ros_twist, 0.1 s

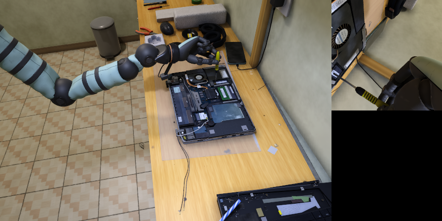R 709 -6 125, 86 -49 -18, 49 87 -2, 4, tips 15 35 124, 21 55 125, 5 54 125, -12 43 56, -28 40 51. Base. Camera 495 -667 610, 2 69 -73, 99 -12 -8

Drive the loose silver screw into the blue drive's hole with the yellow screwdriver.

twist: {linear: {x: -0.002, y: -0.008, z: 0.001}, angular: {x: 0.07, y: 0.00, z: 0.75}}
gripper: {position: 0.000}
thumb: {thumb_x: 0.000, thumb_y: 0.000, thumb_z: 0.000}
index: {index_x: 0.000, index_y: 0.000, index_z: 0.000}
middle: {middle_x: 0.000, middle_y: 0.000, middle_z: 0.000}
ring: {ring_x: 0.000, ring_y: 0.000, ring_z: 0.000}
little: {little_x: 0.000, little_y: 0.000, little_z: 0.000}
cmd_vel: {linear: {x: 0.000, y: 0.000}, angular: {z: 0.00}}
